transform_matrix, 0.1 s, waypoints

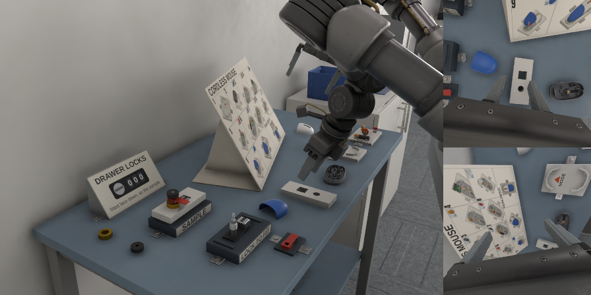R 457 -261 243, 38 0 -92, -92 -7 -38, 110. L 407 -10 83, 38 -14 -91, -35 -94 0, 46. Camera 300 918 538, 31 -86 -40, -94 -33 0
right matrix: 0.064 -0.922 0.382 0.457 -0.998 -0.070 -0.001 -0.261 0.028 -0.381 -0.924 0.243; gripper: 0.110
left matrix: 0.856 -0.349 0.381 0.407 -0.319 -0.937 -0.140 -0.010 0.406 -0.002 -0.914 0.083; gripper: 0.046

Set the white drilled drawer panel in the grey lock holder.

right matrix: 0.065 -0.922 0.382 0.457 -0.998 -0.070 0.002 -0.260 0.025 -0.381 -0.924 0.243
left matrix: 0.880 -0.268 0.392 0.404 -0.246 -0.963 -0.108 -0.027 0.406 -0.001 -0.914 0.047; gripper: 0.079
